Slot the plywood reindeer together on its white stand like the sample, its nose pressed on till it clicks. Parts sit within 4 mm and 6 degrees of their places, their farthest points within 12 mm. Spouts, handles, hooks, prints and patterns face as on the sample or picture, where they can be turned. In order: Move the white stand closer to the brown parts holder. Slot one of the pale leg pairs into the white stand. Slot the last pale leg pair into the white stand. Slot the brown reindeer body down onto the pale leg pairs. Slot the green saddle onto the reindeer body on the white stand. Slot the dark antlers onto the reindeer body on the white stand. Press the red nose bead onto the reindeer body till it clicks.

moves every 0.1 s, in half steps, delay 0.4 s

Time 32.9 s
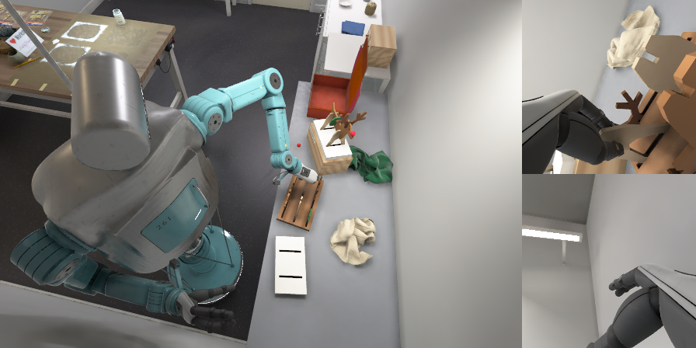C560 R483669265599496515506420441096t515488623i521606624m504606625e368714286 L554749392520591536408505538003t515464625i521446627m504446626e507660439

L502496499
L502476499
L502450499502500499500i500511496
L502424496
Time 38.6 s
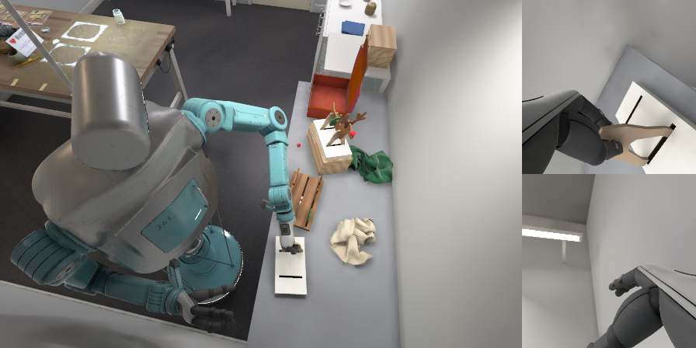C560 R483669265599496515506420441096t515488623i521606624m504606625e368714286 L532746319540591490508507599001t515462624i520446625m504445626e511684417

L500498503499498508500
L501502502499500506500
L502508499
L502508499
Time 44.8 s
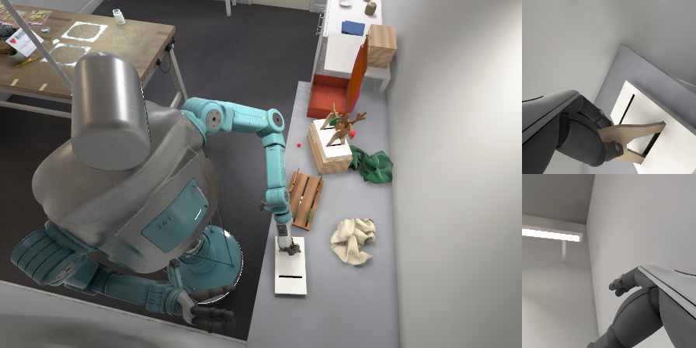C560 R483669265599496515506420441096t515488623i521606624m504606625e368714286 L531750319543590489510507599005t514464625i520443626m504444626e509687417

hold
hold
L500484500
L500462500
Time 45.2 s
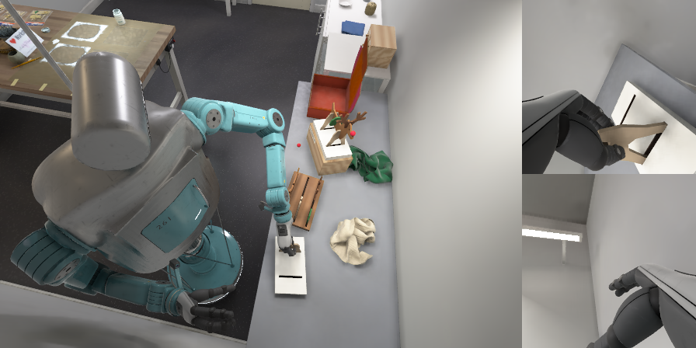C560 R483669265599496515506420441096t515488623i521606624m504606625e368714286 L531750319543590489510507599016t515469625i520438626m504438626e509687417

L500434500
L500412500500498500500
L501412504500486503500
L503424510497474505500
L507442520495466507500
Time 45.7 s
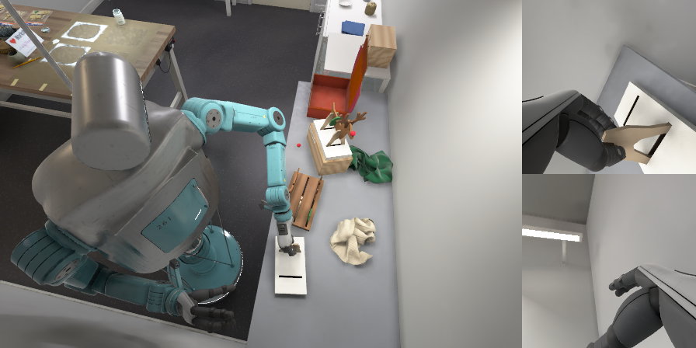C560 R483669265599496515506420441096t515488623i521606624m504606625e368714286 L531744319543590489510507599017t515469624i521437626m504437626e511684418

L510454531495462507500
L512466539497462505500
L517476546497464505500
L518486550498464507500
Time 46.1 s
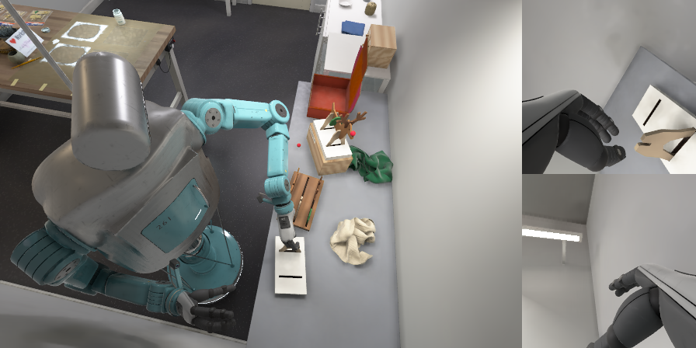C560 R483669265599496515506420441096t515488623i521606624m504606625e368714286 L532727321542590493497509600017t515469624i521437626m504437626e513679421

L520492551499462506500
L518496553501462504500
L516498554501464504500
L513502557503464503500
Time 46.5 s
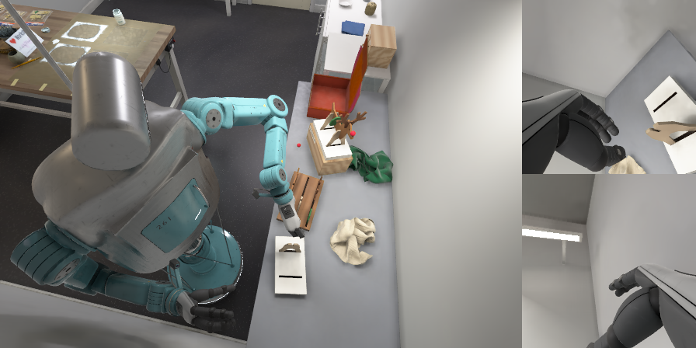C560 R483669265599496515506420441096t515488623i521606624m504606625e368714286 L535720330538592502469511595017t515469624i521437626m504437626e511676426

L513506557504462502500
L515510555506462501500
L516514554506464501500e496492508
L515520552507464499500e497500503
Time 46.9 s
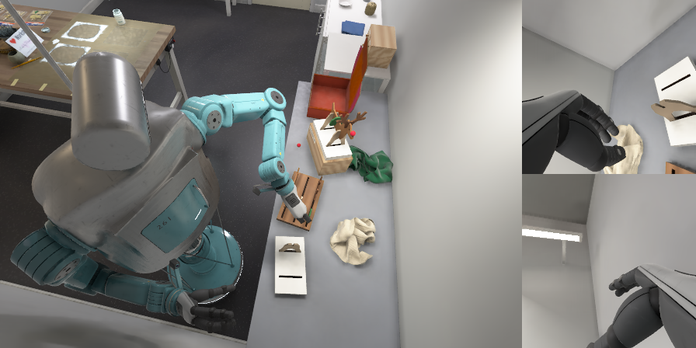C560 R483669265599496515506420441096t515488623i521606624m504606625e368714286 L538719342533594512444509582017t515469624i521437626m504437626e509673430

L515526550509462498500e496512498
L513536541507464496500
L511546532507466496500
L507552520506474498500
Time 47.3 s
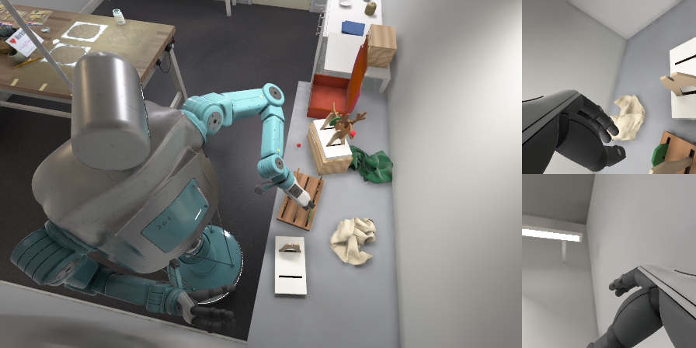C560 R483669265599496515506420441096t515488623i521606624m504606625e368714286 L541722355527593523424506564017t515469624i521437626m504437626e508672432

L503552510503486497500
L501538504502494499500
hold
hold
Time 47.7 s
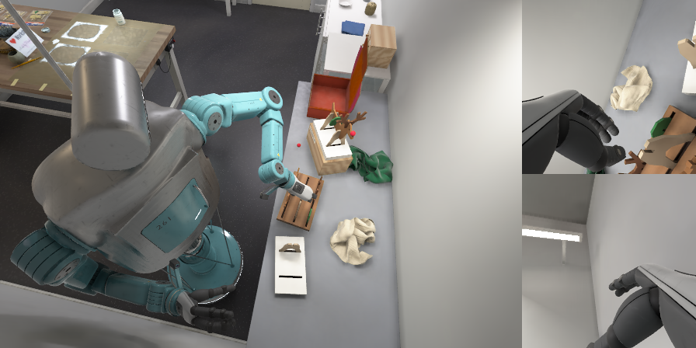C560 R483669265599496515506420441096t515488623i521606624m504606625e368714286 L543730363521591535410505543017t515469624i521437626m504437626e506679430

hold
L502516499499500498500
L500534497
L499546498
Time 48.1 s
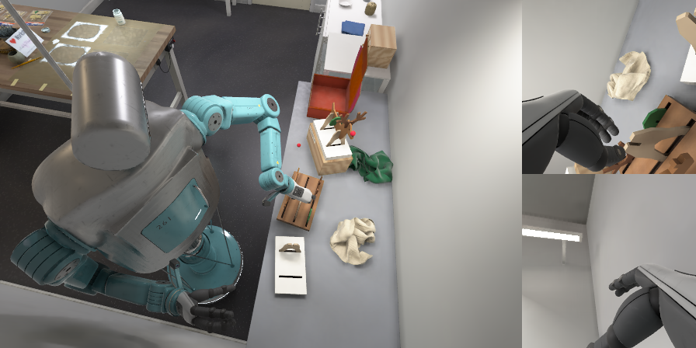C560 R483669265599496515506420441096t515488623i521606624m504606625e368714286 L544736364520591537408505538017t515469624i521437626m504437626e505681429

L499548498t500496500i500504500m500504500
L500544500t500494500i500507500m500506500
L500534500m500506500
L500518500t500495500i500507499m500506499
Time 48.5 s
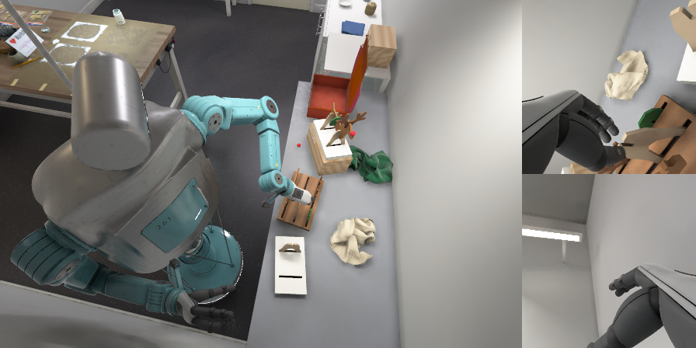C560 R483669265599496515506420441096t515488623i521606624m504606625e368714286 L544742364521591536408506538017t515469624i521437626m504437626e503684428

Lt500495500i500507499m500506499
Lt500499499i500502499m500501499
Lt501492497i499504498m500501499
Lt502485494i499508496m500503498
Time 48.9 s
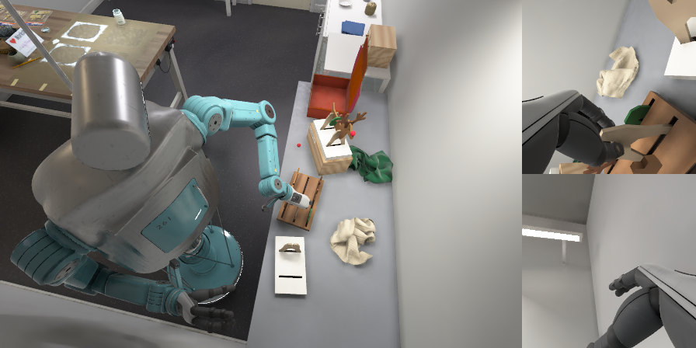C560 R483669265599496515506420441096t515488623i521606624m504606625e368714286 L544749364521591536408506538004t515463625i521444626m504444626e501687426

Lt502482494i499511496m500505498
Lt502484494m500506497
hold
L500496500i499511495
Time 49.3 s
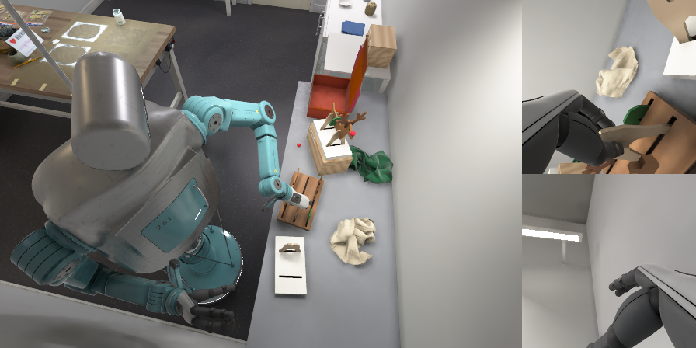C560 R483669265599496515506420441096t515488623i521606624m504606625e368714286 L544750364521591536408506538002t515462624i521446625m504445625e501687426

L500476500
L500450500
L500424497500502500500
L502404493500506500500e527458511
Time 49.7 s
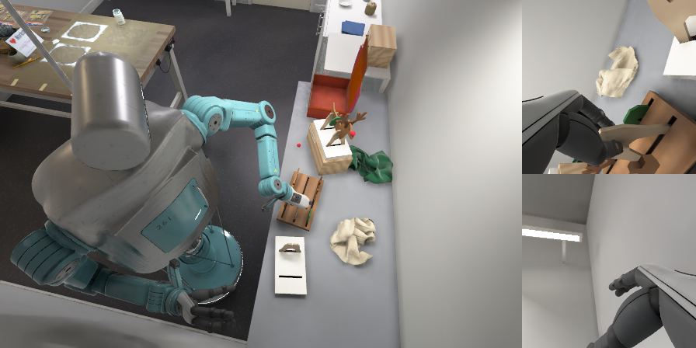C560 R483669265599496515506420441096t515488623i521606624m504606625e368714286 L544749364521591536408506538001t515461624i521446625m504445625e501687427

L501396486500516500500
L501394476503526500500
L501400460503532500500
L502408443503536500500
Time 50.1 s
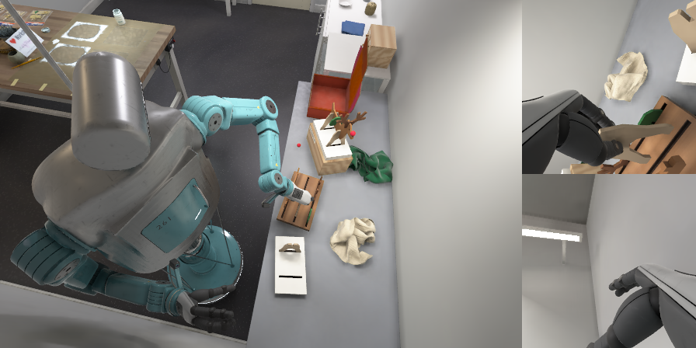C560 R483669265599496515506420441096t515488623i521606624m504606625e368714286 L544734363522591535409506540001t515462624i522446625m504445625e505681429

L500422425503538500500
L494438411503538500500
L485456403502538499500
L476474400500540500500
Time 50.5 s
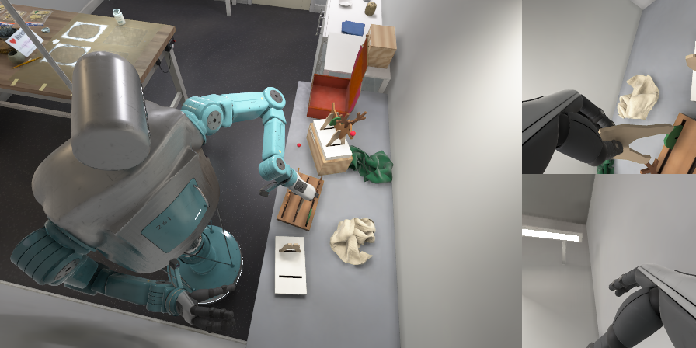C560 R483669265599496515506420441096t515488623i521606624m504606625e368714286 L544712355530590531420506560001t515462624i522446625m504445625e511674428

L469492398501540502500
L465506399501538502500e515524425
L466526400498538501500e507522437
L469544406497538503500
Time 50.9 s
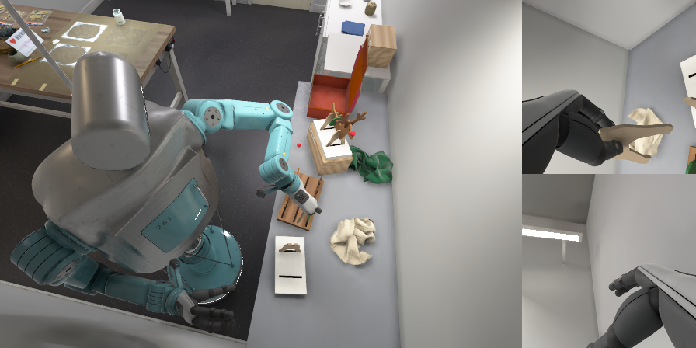C560 R483669265599496515506420441096t515488623i521606624m504606625e368714286 L542702334538590523441505580001t515462624i522446625m504445625e517679413

L475562420497538503500
L481578430497538503500
L486590439497538503500
L486596446496538501500
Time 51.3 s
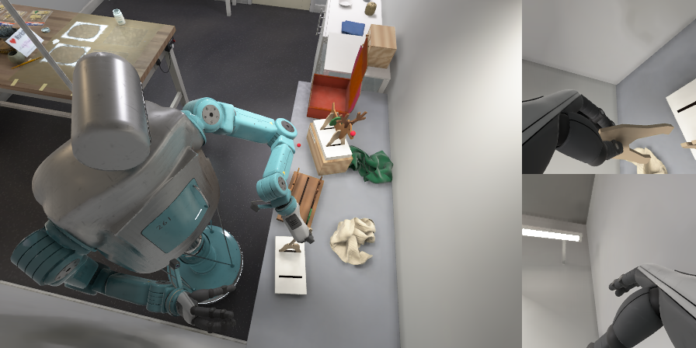C560 R483669265599496515506420441096t515488623i521606624m504606625e368714286 L535707312541590512466503594001t515462624i522446625m504445625e519685398

L491600461496534501500
L495600475497528503500
L498584488498516501500
L499562498
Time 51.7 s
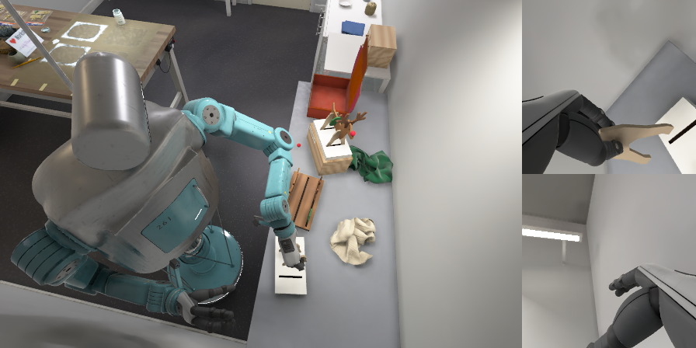C560 R483669265599496515506420441096t515488623i521606624m504606625e368714286 L531725298542591499493505600001t515462624i522446625m504445625e516690394

L498534501
hold
L501502502
hold
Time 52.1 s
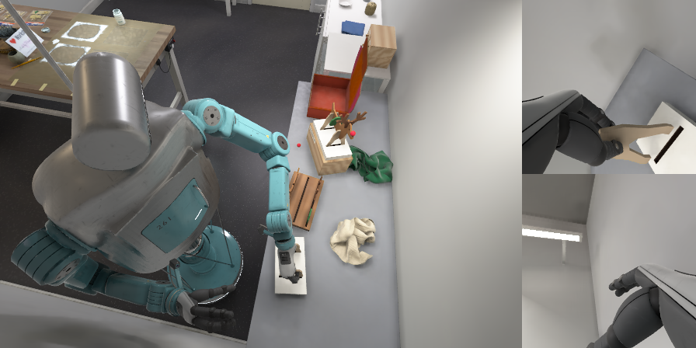C560 R483669265599496515506420441096t515488623i521606624m504606625e368714286 L530743294541591492507505600001t515462624i522446625m504445625e513694393

hold
L501502502497500500500
L503504503494498499500
L503504503t501484494m501505498
hold
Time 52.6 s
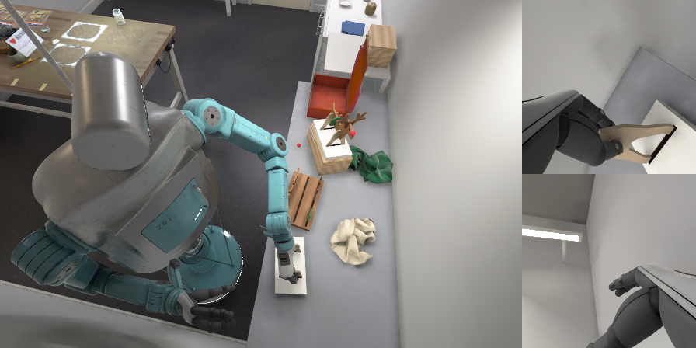C560 R483669265599496515506420441096t515488623i521606624m504606625e368714286 L530744294541591492507506600001t515462624i522446625m504445625e512694393

hold
hold
L499502498
L497504500
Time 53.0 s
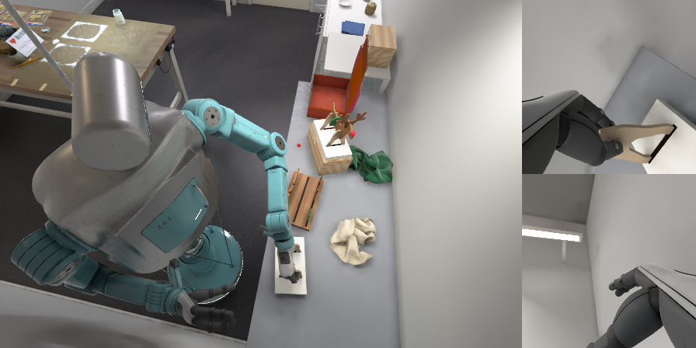C560 R483669265599496515506420441096t515488623i521606624m504606625e368714286 L531745294541591490506508599001t515461624i522446625m504445625e511695395

L499506498499498498500
L502506499
L502506499500500500500
L502508499
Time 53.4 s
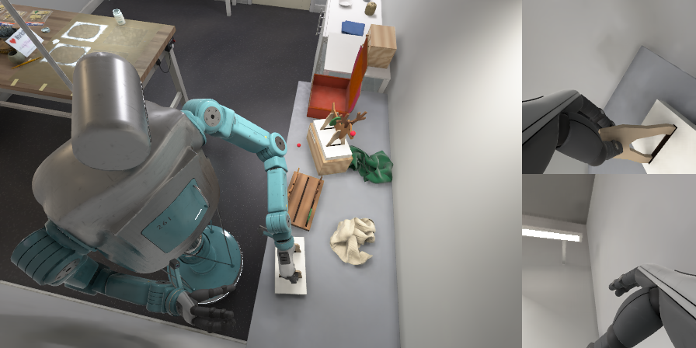C560 R483669265599496515506420441096t515488623i521606624m504606625e368714286 L531745294541591490506508600001t515461624i522446625m505445625e511695395

L500510500
L501510502
L498512501
L497516503
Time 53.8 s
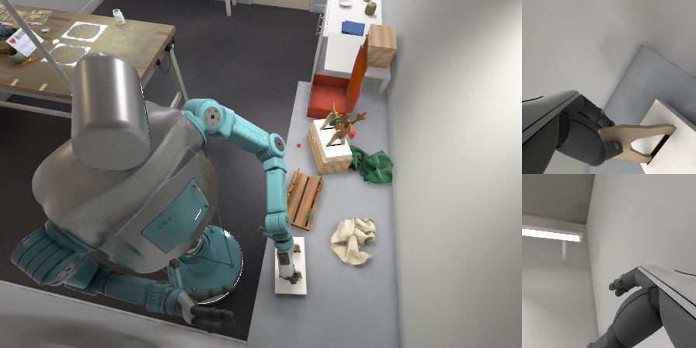C560 R483669265599496515506420441096t515488623i521606624m504606625e368714286 L531747294541590490505509599001t515461624i522446625m505445625e510696394

L496518501
L500500500500500500500
L497496500
Lt504485494m500506497
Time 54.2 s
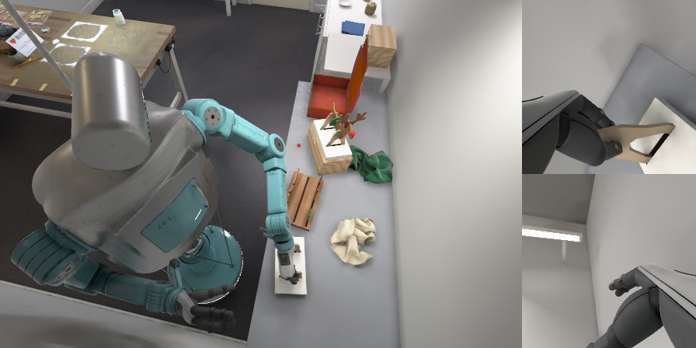C560 R483669265599496515506420441096t515488623i521606624m504606625e368714286 L531748294542590490505509599001t514461624i521446625m505445625e510696394

hold
hold
hold
L497492500501500502500
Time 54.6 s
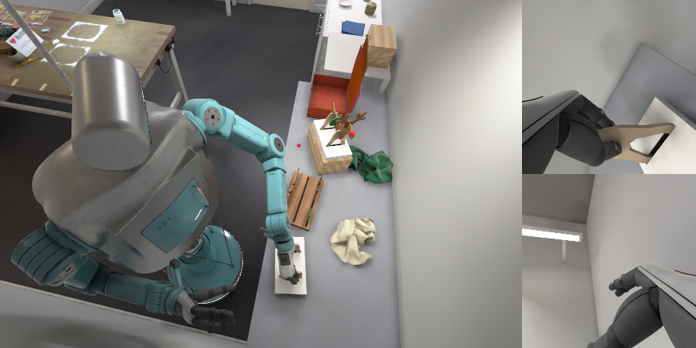C560 R483669265599496515506420441096t515488623i521606624m504606625e368714286 L531748294542590490505509599001t514461624i522446625m505445625e510696394

L497486500
L500488500
hold
hold
Lt504484494
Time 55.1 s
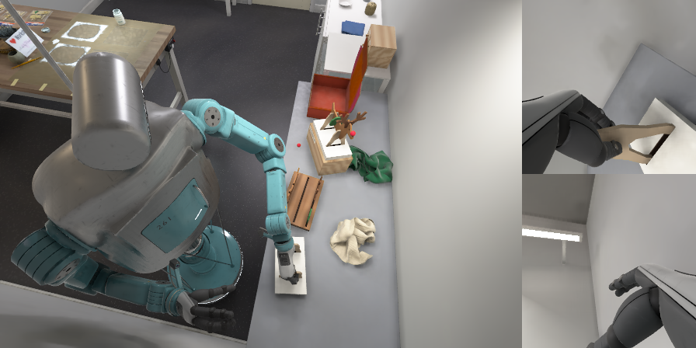C560 R483669265599496515506420441096t515488623i521606624m504606625e368714286 L531747294541591490505509600001t514461624i522446625m504445625e510696394

L500500500
L497500503501498494500
L495502504498498491500
L497504503
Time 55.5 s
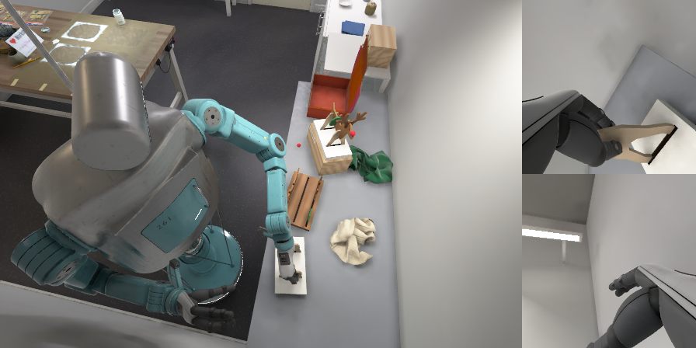C560 R483669265599496515506420441096t515488623i521606624m504606625e368714286 L531746294541591490505509599001t515461624i522446625m504445625e511695394

L500504500
L502506499
L502506499
L500508500
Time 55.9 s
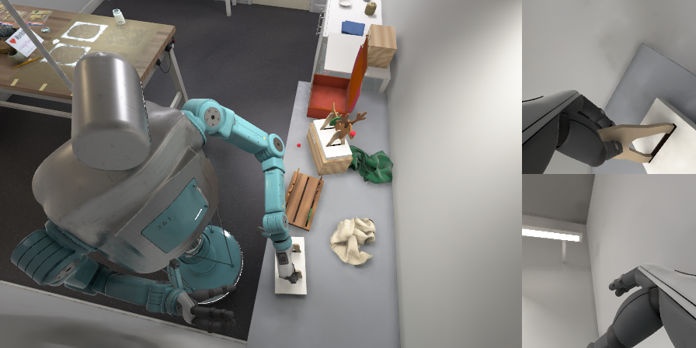C560 R483669265599496515506420441096t515488623i521606624m504606625e368714286 L530746294545589490505509599001t515461624i522446625m504445625e509697395

L500512500
L498516501
L500514500
L500512500
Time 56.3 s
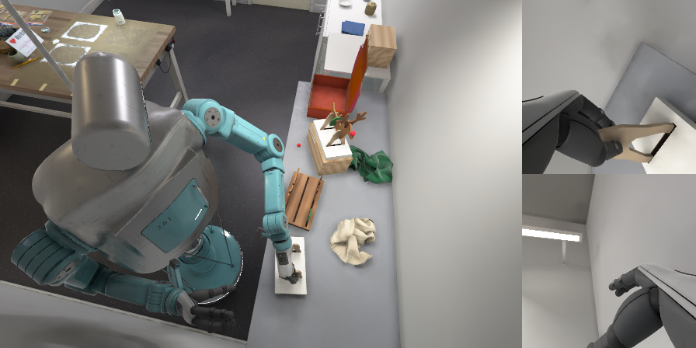C560 R483669265599496515506420441096t515488623i521606624m504606625e368714286 L531747294545589489505510599001t515461624i522446625m504445625e509697395

L498512501
L498512501
L500512503
L500512503
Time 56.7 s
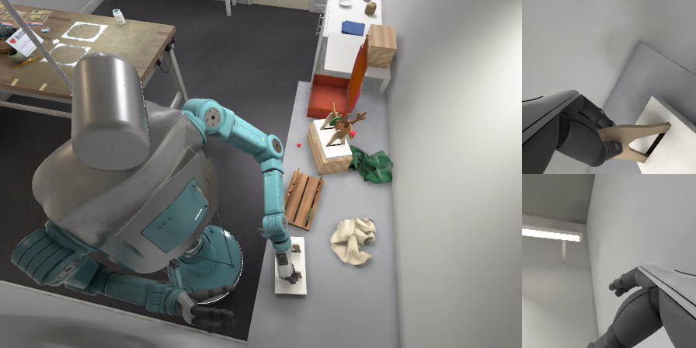C560 R483669265599496515506420441096t515488623i521606624m504606625e368714286 L531750294545589490505509599001t515461624i522446625m504445625e508698394

L500500500500500500500t505484494
hold
hold
hold
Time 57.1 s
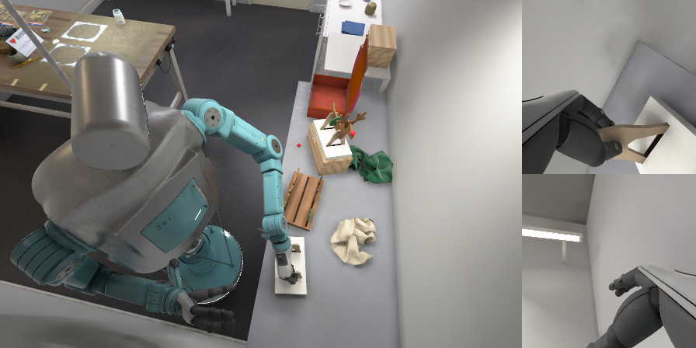C560 R483669265599496515506420441096t515488623i521606624m504606625e368714286 L531750294545588489505510599001t514461624i522446625m504445625e507698394

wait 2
L501500502503498500500t504486495i499509497
L501496502t502493498i499504499m500502499
L500496500t500501500i500500499m500499500
L500496500t500501500i500499500
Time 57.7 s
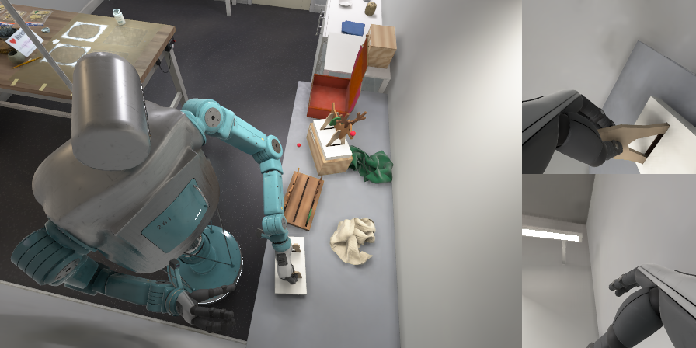C560 R483669265599496515506420441096t515488623i521606624m504606625e368714286 L531750294545588489505510599001t515461624i522446625m504445625e507698395

L500496500t500502500i500499500m500498500
L500496500t500502500i500498500m500498500
Lt500503500i500497500m500496500
Lt500504500i500495500m500495500
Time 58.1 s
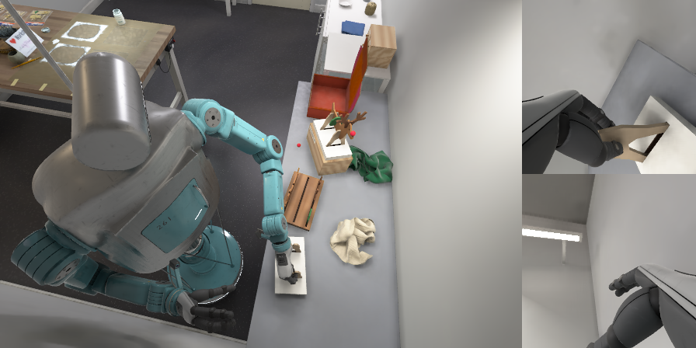C560 R483669265599496515506420441096t515488623i521606624m504606625e368714286 L531750294545589491504509600004t515463624i522445625m504444625e508698394

Li500495500
hold
L500496500
L500476500
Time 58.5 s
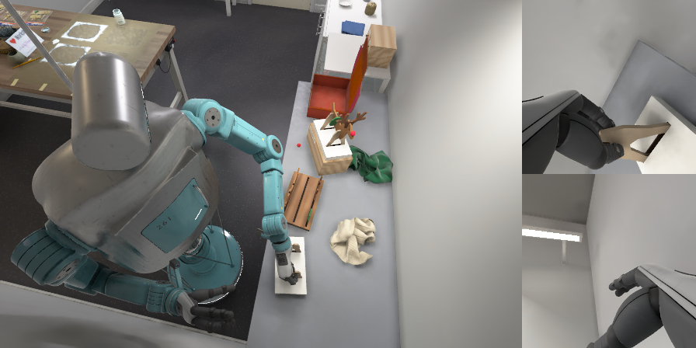C560 R483669265599496515506420441096t515488623i521606624m504606625e368714286 L531749294545589490504509600011t515466624i522441625m504440625e508698394

L502452499
L502428499
L501414502497496503500
L502414509488486505500
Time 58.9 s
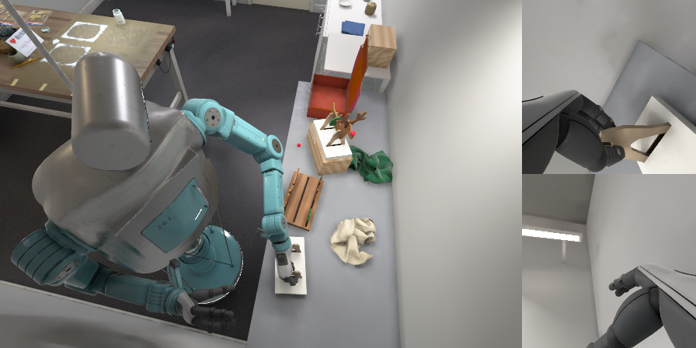C560 R483669265599496515506420441096t515488623i521606624m504606625e368714286 L531747294545589490504509600015t515468624i522438625m504438625e508697395

L504428517482476507500
L512448529478472508500
L519466539476470509500
L527480545476472512500
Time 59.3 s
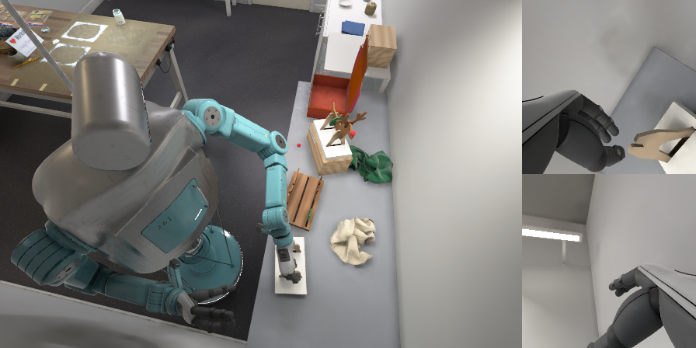C560 R483669265599496515506420441096t515488623i521606624m504606625e368714286 L531730295544589489499513599015t515468624i522438625m504438625e512694396

L533488546475472513500
L535494549475474513500
L534496553476474515500
L526496559474476516500
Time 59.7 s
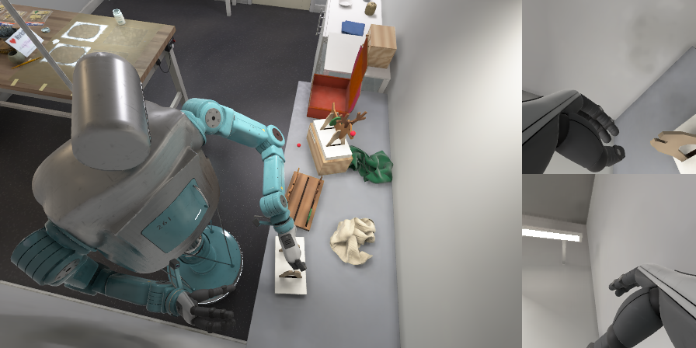C560 R483669265599496515506420441096t515488623i521606624m504606625e368714286 L534722302540590483477528593015t515468624i522438625m504438625e508694406

L517496564474476519500e469482565
L511498569475478521500
L508498572477478522500
L503498576479478525500
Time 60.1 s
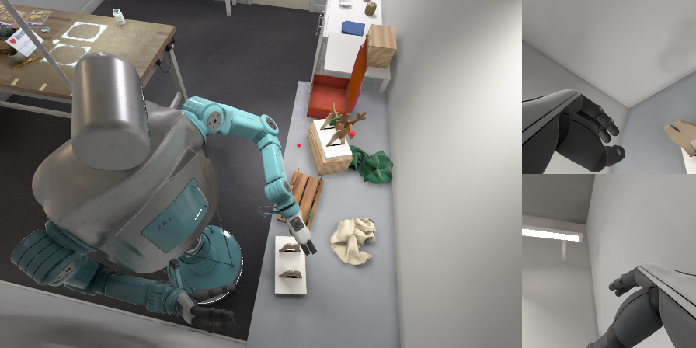C560 R483669265599496515506420441096t515488623i521606624m504606625e368714286 L541720313534590472456541580015t515468624i522438625m504438625e502693418

L499500579483480527500
L494500583486480530500
L492500587489480530500
L491500589493480532500
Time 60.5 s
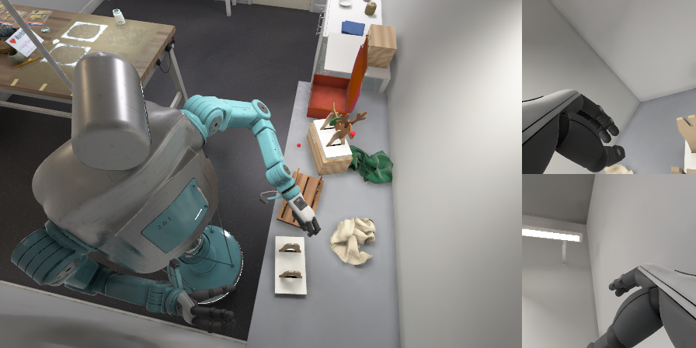C560 R483669265599496515506420441096t515488623i521606624m504606625e368714286 L542720329524589462437545563015t515468624i522438625m504438625e494687433

L491500589497480534500
L489502587503480534500
L489504590507480533500e460446533
L489508596509482529500e438472528
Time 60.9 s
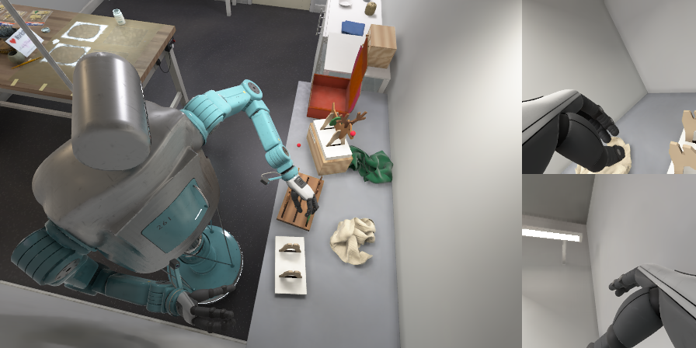C560 R483669265599496515506420441096t515488623i521606624m504606625e368714286 L540719347510589456420533549015t515468624i522438625m504438625e487673446

L487518597509484524500e426496520
L488542583507490512500e430518509
L490564560e443534498
L496566532e463544490
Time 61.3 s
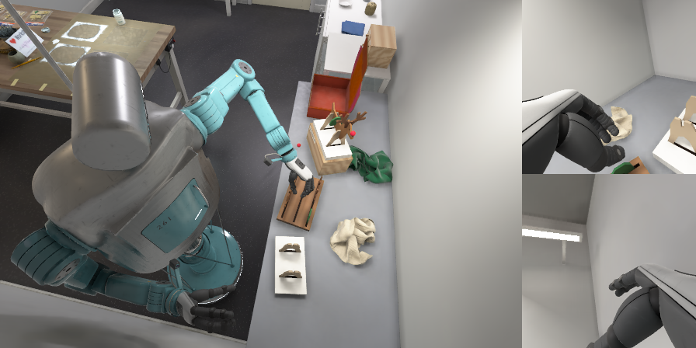C560 R483669265599496515506420441096t515488623i521606624m504606625e368714286 L537720366494591459408511537015t515468624i522438625m504438625e478662454

L498552510500500500500e480542485
L498530501e491528489
hold
L500502500
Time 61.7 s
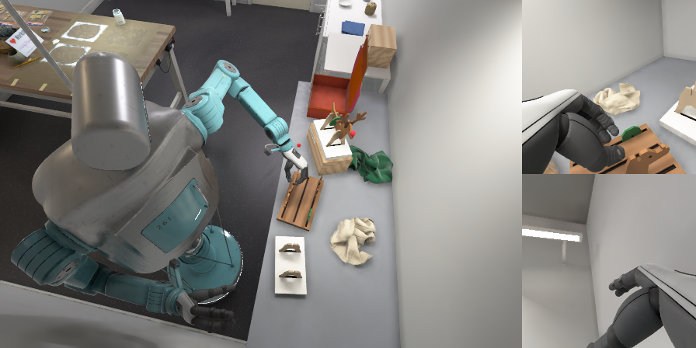C560 R483669265599496515506420441096t515488623i521606624m504606625e368714286 L535731380491592461406505533015t515468624i522438625m504438625e466668454

hold
L500504500
L503526500
L504552502498500501500
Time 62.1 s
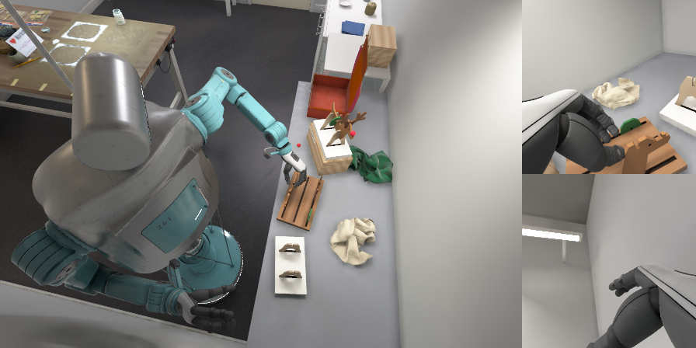C560 R483669265599496515506420441096t515488623i521606624m504606625e368714286 L535735380491592461406505533015t515468624i522438625m504438625e464671453

L504568502
L501574502t500498500i500502500m500503500
L500568500t500496500i500504500m500505500
L500556500t500496500i500505500m500505500
L500532500t500496500i500505500m500505500
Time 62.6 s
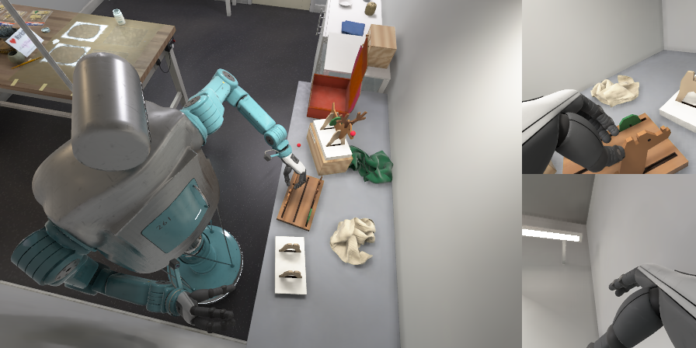C560 R483669265599496515506420441096t515488623i521606624m504606625e368714286 L535743380491591460406505533015t515468624i522438625m504438625e467674451

Lt500496500i500505500m500505500
Li500505500m500505500
Lt500501500i500505500m500501500
Lt501495499i499503499m500502499
